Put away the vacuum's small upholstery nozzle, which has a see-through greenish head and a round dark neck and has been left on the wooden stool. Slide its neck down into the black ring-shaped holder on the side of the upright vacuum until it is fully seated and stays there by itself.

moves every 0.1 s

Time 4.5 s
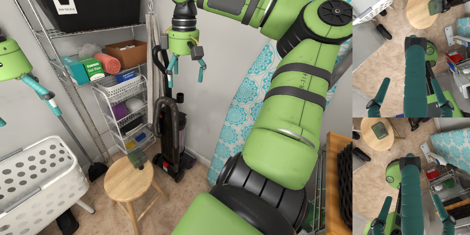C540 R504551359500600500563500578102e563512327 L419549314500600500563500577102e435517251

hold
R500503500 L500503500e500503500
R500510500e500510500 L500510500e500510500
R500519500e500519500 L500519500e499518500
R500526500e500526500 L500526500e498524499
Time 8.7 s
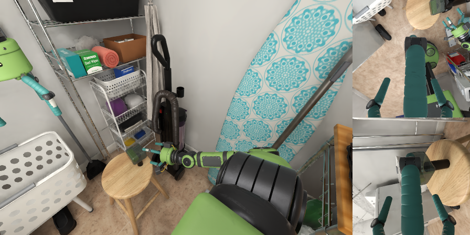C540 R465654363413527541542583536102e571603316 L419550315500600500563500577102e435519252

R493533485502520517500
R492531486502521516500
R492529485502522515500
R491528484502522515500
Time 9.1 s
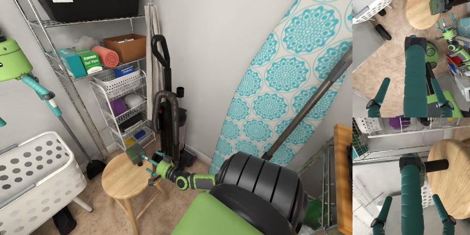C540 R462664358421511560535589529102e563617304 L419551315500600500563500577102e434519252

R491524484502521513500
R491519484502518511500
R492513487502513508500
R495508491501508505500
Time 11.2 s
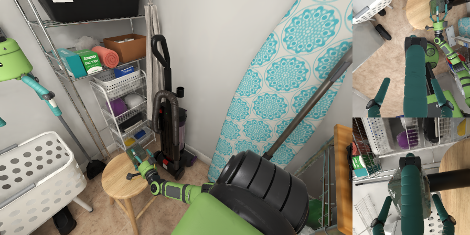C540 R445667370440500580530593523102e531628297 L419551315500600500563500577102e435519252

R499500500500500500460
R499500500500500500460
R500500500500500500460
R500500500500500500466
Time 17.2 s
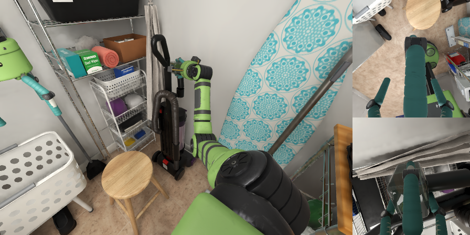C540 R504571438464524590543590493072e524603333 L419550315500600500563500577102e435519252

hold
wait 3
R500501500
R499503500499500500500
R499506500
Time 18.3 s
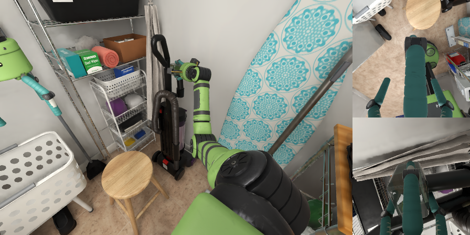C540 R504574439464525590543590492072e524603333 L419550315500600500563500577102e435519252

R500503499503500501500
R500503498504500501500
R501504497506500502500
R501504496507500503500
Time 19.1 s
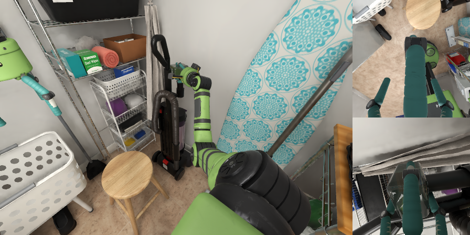C540 R504576437463513592539592503072e525609327 L419550315500600500563500577102e435519252

R502504494506500503500
R502504495505500503500
R502505495505500502500
R502505495504500502500
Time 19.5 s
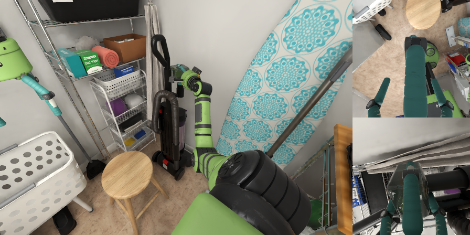C540 R505577435463507593537593508072e526612324 L419550315500600500563500577102e435519252

R502506496504500501500
R502506496503500501500
R502507496503500501500
R501507497
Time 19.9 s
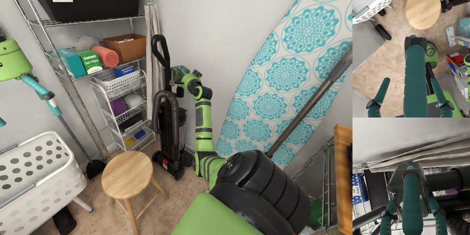C540 R506579434463501593535593513072e527615321 L419550315500600500563500577102e435519252

R501508498
R501508499
R501508499
R501508499
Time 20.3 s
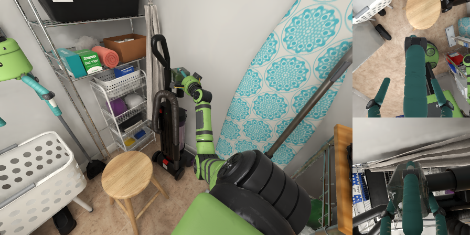C540 R506581434463500593535593514072e527616320 L419550315500600500563500577102e435519252

R500508499
R500509500
R500508500
R500508500
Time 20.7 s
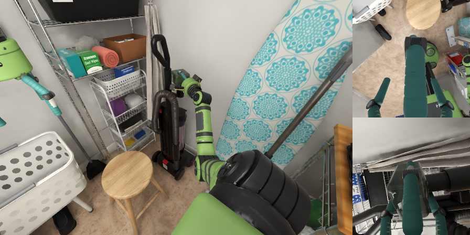C540 R506584434463500593535593514072e528617319 L419550315500600500563500577102e435519252

R500506499
hold
hold
R500504500
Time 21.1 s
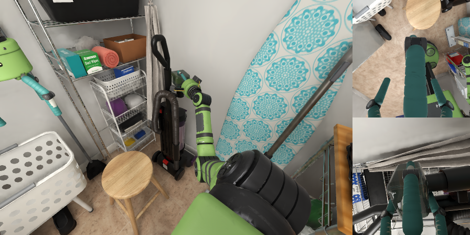C540 R506585434463499593535593515072e528617318 L419550315500600500563500577102e435519252

hold
hold
R500500500500500500500
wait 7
R500500500500500500517
hold
hold
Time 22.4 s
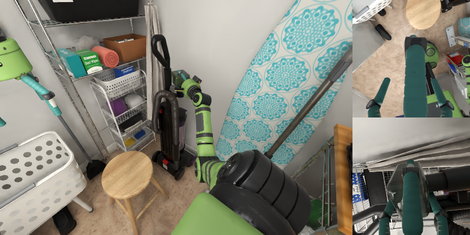C540 R506585433463499593535593515087e528617318 L419550315500600500563500577102e435519252

hold
hold
R502500495499500500500
R506500487
R511500474
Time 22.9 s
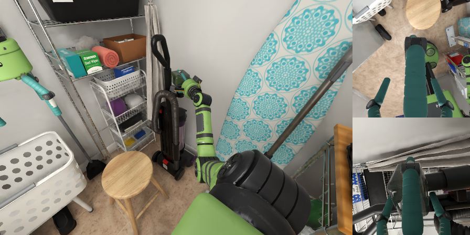C540 R506585432463500593535593514089e528618318 L419550315500600500563500577102e435519252

R515500461
R519500450
R522500444
R521500446
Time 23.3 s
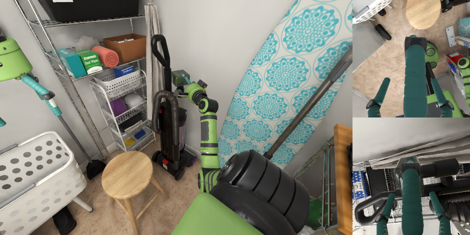C540 R511585420463500593535593514089e531623308 L419550315500600500563500577102e435519252

R518500453
R513500467
R508500481
hold
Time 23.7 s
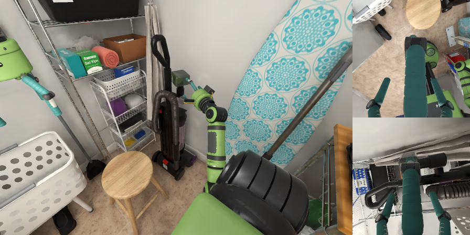C540 R516585408463500593535593514089e534627299 L419550315500600500563500577102e435519252

hold
hold
hold
hold
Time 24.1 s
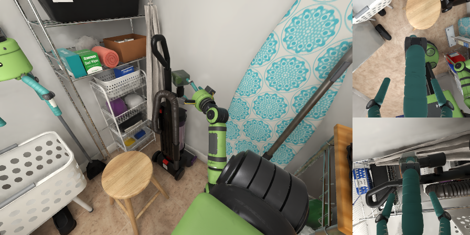C540 R517585407463500593535593514089e535627298 L419550315500600500563500577102e435519252

hold
hold
hold
hold
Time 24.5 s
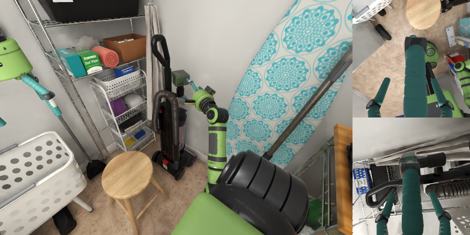C540 R517585407463500593535593514089e535627298 L419550315500600500563500577102e435519252

done
